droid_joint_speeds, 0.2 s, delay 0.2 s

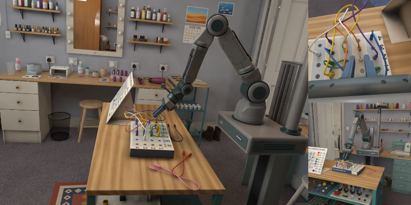R joints 8 34 -15 135 -28 -31 19, 520 -151 937, 64 -10 -76, -13 -99 2, 21. Torso joints 590. Base. Camera 774 1093 1393, -18 -94 -29, -98 16 9

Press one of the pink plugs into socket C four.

[0.29, -0.48, 0.70, -0.12, -0.93, 1.14, 0.18, 0.71, 0.000, 0.000, 0.000, 0.00]
